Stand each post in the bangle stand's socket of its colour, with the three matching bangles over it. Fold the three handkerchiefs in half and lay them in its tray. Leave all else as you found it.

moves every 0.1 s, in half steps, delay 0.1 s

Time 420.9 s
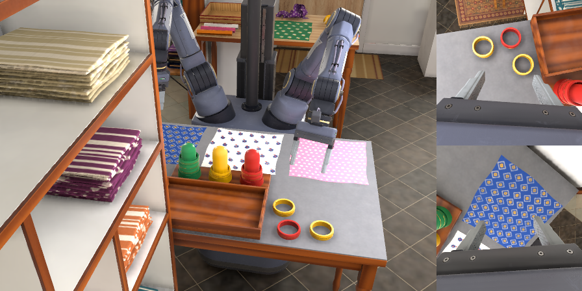C533 R441692611487599493453500588084e449620692 L563701519477587456411500546084e601625617

L536542432
L532538437
L531534443
L528530451
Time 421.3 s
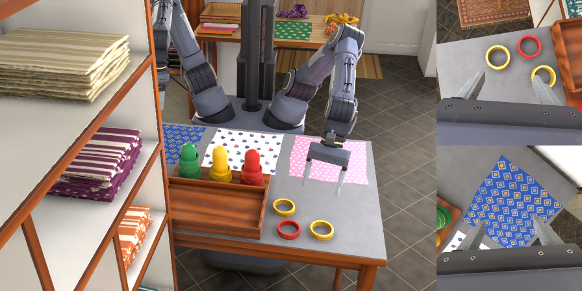C533 R441692611487599493453500588084e449620692 L571710504477587456411500546084e602634604

L521524461
L511512479
L505502494
hold
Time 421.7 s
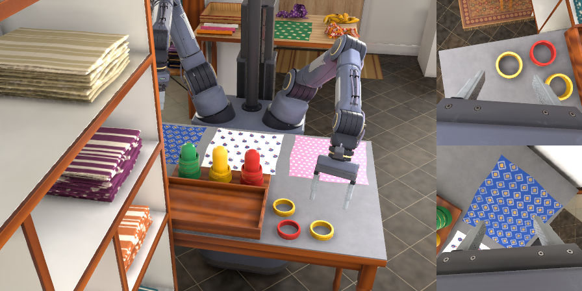C533 R441692611487599493453500588084e449620692 L575714497477587456411500546084e603641597

hold
L498510497
L493522491
L491532485
L489538483
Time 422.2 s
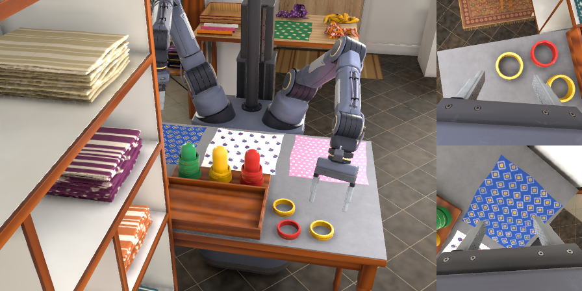C533 R441692611487599493453500588084e449620692 L574717496477587456411500546084e602643594

L488544481
L487546480
L490540480
L492536483
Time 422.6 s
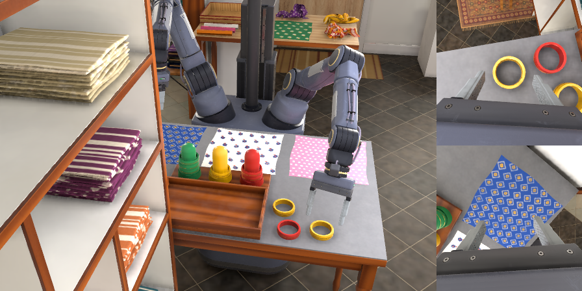C533 R441692611487599493453500588084e449620692 L571726492477587456411500546084e600648590

L493526488
L494518492
L495508496
hold
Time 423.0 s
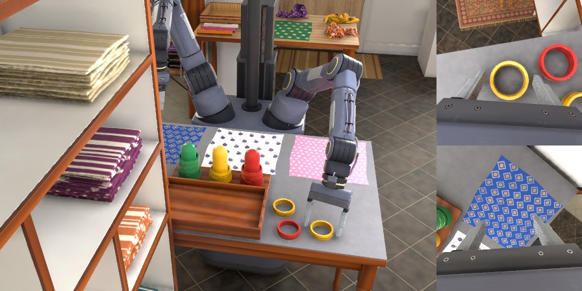C533 R441692611487599493453500588084e449620692 L570732489477587456411500546084e599653586

L501498502
hold
L501498502500500500460
L498498501500500500460
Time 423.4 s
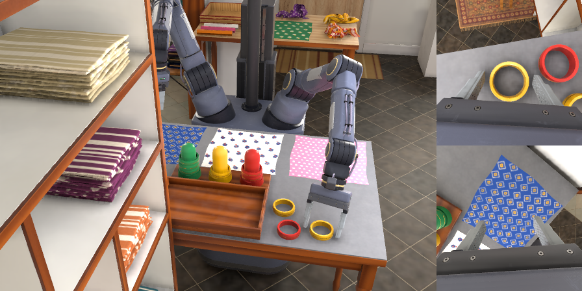C533 R441692611487599493453500588084e449620692 L570732488477587455411500546084e598653586

L500498503500500500460
hold
L501498502
L500498500498500501460
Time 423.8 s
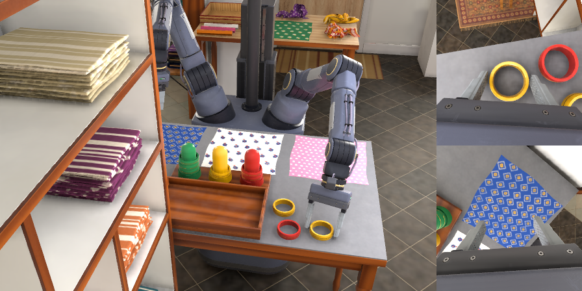C533 R441692611487599493453500588084e449620692 L570732488477587456411500546068e598653586

L500498500498500501490
L500498503500500500490
L500498503500500500490
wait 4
L501478502
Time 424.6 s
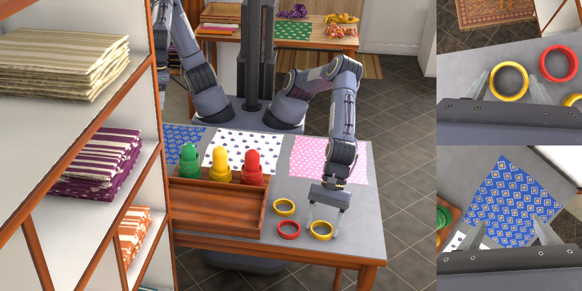C533 R441692611487599493453500588084e449620692 L570732488477586455411500546067e599653586

L500456503
L500432503
L496424508
L488418524
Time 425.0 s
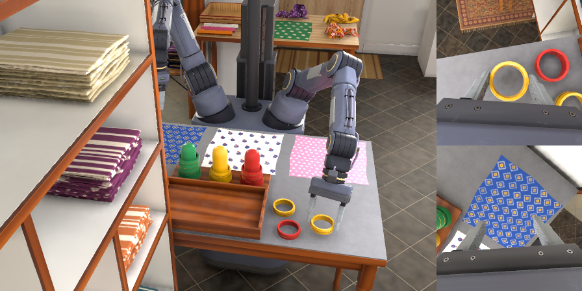C533 R441692611487599493453500588084e449620692 L570725488477586455411500546067e598650588

L479424544
L469436565500502500500
L462452578
L460464582502502499500
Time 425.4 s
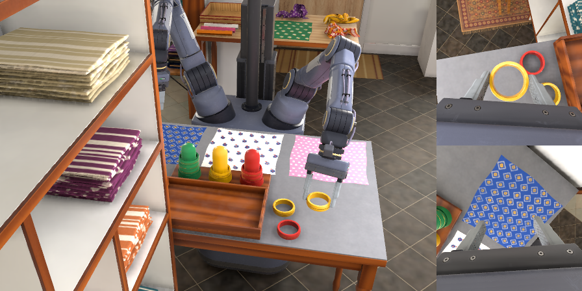C533 R441692611487599493453500588084e449620692 L566709497477586455411500546067e598639597

L458466586502504499500e504454560
L459466588
L461466584
L459464585500502500500
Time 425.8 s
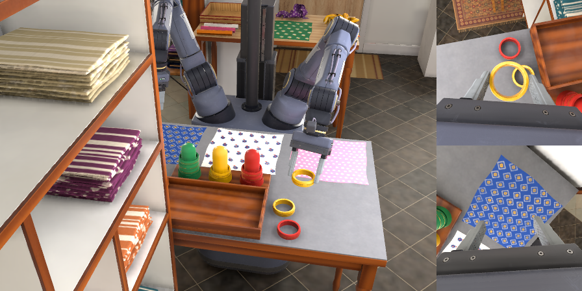C533 R441692611487599493453500588084e449620692 L557702514476586455412500547067e598628610

L458466583500504500500
L454468584
L449472578
L433478567
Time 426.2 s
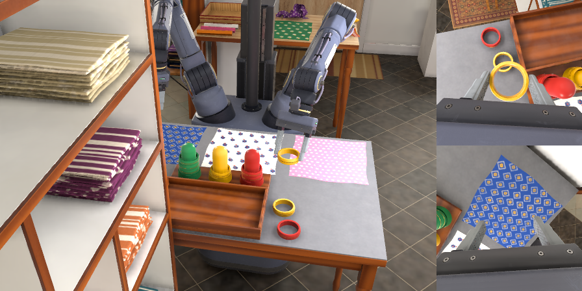C533 R441692611487599493453500588084e449620692 L548695532476586456413501549067e599621623

L422486553502502499500
L412494540
L409500530
L404502524
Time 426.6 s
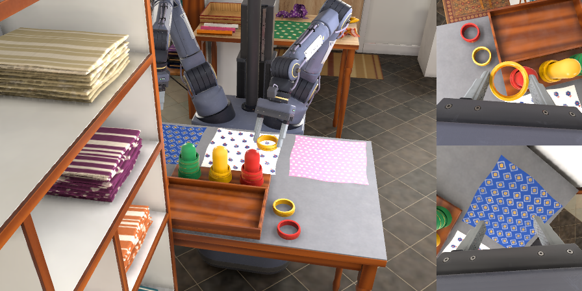C533 R441692611487599493453500588084e449620691 L532692543476587456413501550067e595619626

L405502521
L406502522
L412502520
L421504519
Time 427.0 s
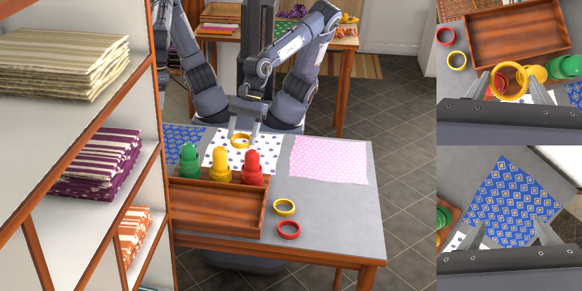C533 R441692611487599493453500588084e449620692 L512693548476587457413501550067e584620621

L435506515
L460514511
L482522506
L497516502
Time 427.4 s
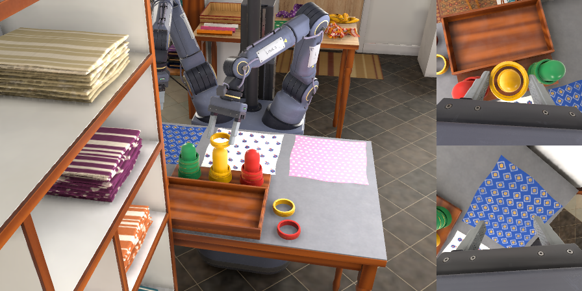C533 R441692611487599493453500588084e449620692 L498695551476587457413501550067e575621618

hold
hold
L501498502
L501500502
L502504503
